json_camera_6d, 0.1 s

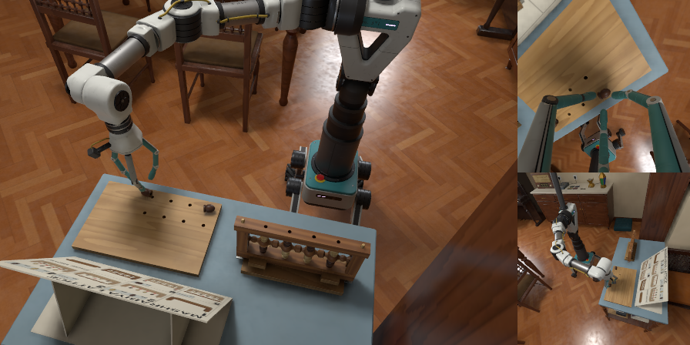R -319 24 1097, 3 65 76, -19 -74 64, 36, tips 0 -24 199, 21 12 199, -21 12 200. Base. Camera 1758, 5 -63 -77
{"arm": {"position": [-0.319, 0.024, 1.097], "rotation": [-0.981, 0.165, -0.103, -0.193, -0.740, 0.644], "gripper": 0.036, "thumb": [0.000, -0.024, 0.199], "index": [0.021, 0.012, 0.199], "middle": [-0.021, 0.012, 0.200]}, "base": [0.000, 0.000, 0.000]}

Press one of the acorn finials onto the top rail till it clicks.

{"arm": {"position": [-0.322, 0.028, 1.103], "rotation": [-0.980, 0.165, -0.112, -0.198, -0.738, 0.645], "gripper": 0.036, "thumb": [0.000, -0.024, 0.199], "index": [0.021, 0.013, 0.200], "middle": [-0.022, 0.012, 0.200]}, "base": [0.000, 0.000, 0.000]}
